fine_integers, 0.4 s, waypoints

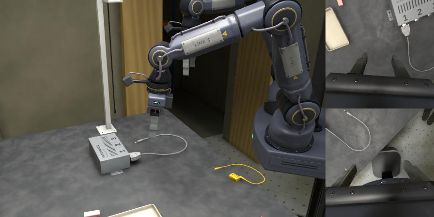R 441 64 277, 0 0 -100, 0 -100 0, 110. L 474 412 178, 10 6 -99, 27 -96 -3, 56. Camera 218 1184 593, 26 -88 -39, -96 -28 0
44130,6434,27745,31396,-16,-32,11000,47434,41155,17810,-30666,-4146,-1676,5572

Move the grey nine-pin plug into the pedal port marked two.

44140,6428,27741,31407,-14,-19,11000,56543,33920,8895,-28002,-10712,-4338,5452
